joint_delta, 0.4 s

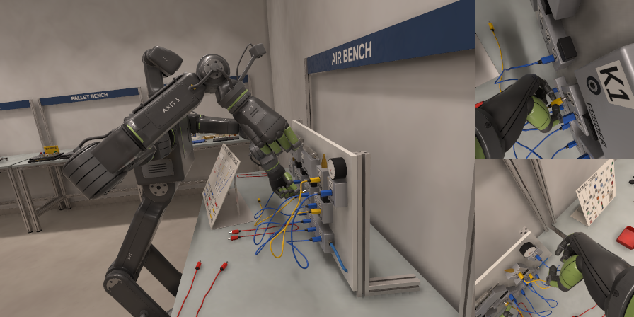R joints 92 96 -58 114 88 -85 99, 409 -442 415, 44 54 -71, 46 -82 -34, 14, tips 17 27 106, 17 67 108, 6 44 74, -10 40 66, -21 39 60. L joints 81 -4 -95 86 -126 87 18, 491 -136 149, 51 -55 -66, -7 -79 61, 3, tips 18 -32 106, 18 -57 108, 6 -44 65, -10 -42 58, -22 -40 53. Torso joints 460. Base. Camera 307 -1061 554, -2 97 -25, 99 -1 -11

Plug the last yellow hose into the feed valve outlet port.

R500500500500500500500499t500500500i499500500m500500500r500500500l500500500 L502502502495503497493498t500499499i500503499m500500500r500500500l500500500 B500500500
